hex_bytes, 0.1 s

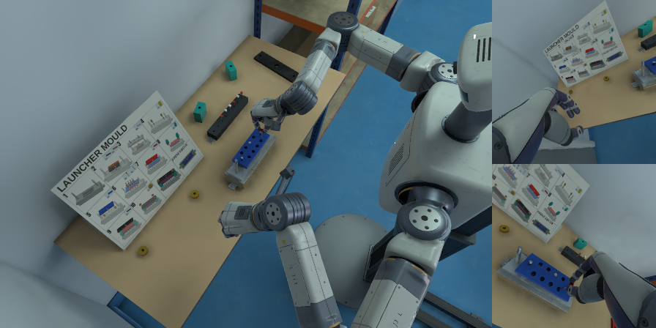R 51 882 662, 0 100 0, -85 0 53, 0, tips 15 37 125, 16 57 127, 7 44 66, -10 41 60, -21 40 54. L -15 801 298, 1 100 0, 96 -1 -29, 23, tips 14 -28 125, 24 -65 125, 6 -66 126, -10 -40 66, -22 -39 60. Base. Camera 1045, 0 86 51, 100 0 0

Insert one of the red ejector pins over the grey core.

80180081B7C68037FEFFF800800800800800800800800800800800800800800800800800800800800800C2E800800800800800800800800800800800800800800800800800800
